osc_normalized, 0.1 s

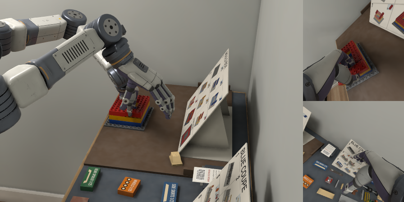R 621 -66 1223, 0 0 -100, 100 0 0, 96, tips 15 -12 123, 21 106 124, 4 106 125, -13 107 122, -28 104 102. L 477 434 937, -1 0 -100, -6 -100 0, 16, tips 16 -25 124, 15 -66 125, 6 -45 63, -10 -43 56, -22 -42 51. Base. Camera 788 -1029 1742, -14 88 -45, 99 17 2

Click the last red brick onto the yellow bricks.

[0.000, 0.000, 0.000, 0.000, 0.000, 0.000, -1.00, 0.000, 0.000, 0.000, 0.000, 0.000, 0.000, 0.000, 0.000, 0.000, 0.000, 0.000, 0.000, 0.000, 0.000, 0.000, 0.003, -0.006, -0.007, 0.000, 0.000, 0.000, 0.98, 0.006, -0.041, -0.018, 0.010, 0.037, -0.017, 0.000, 0.000, 0.000, 0.000, 0.000, 0.000, 0.000, 0.000, 0.000, 0.000, 0.000, 0.000]
